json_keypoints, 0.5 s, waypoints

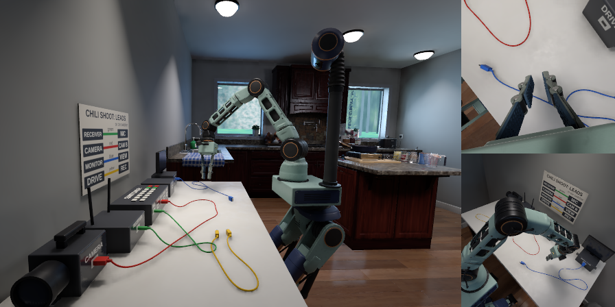R 442 -215 107, 5 27 -96, 90 -43 -7, 22. Base. Camera 474 1039 352, -13 -99 -10, -99 13 2
{"arm": {"points": [435.0, -247.5, 221.9, 422.6, -206.0, 108.0, 460.4, -224.2, 105.0]}, "base": [0.0, 0.0, 0.000]}

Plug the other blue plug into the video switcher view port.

{"arm": {"points": [407.5, -142.0, 201.1, 349.1, -123.9, 95.8, 388.9, -119.6, 82.9]}, "base": [-0.1, 0.1, 0.000]}
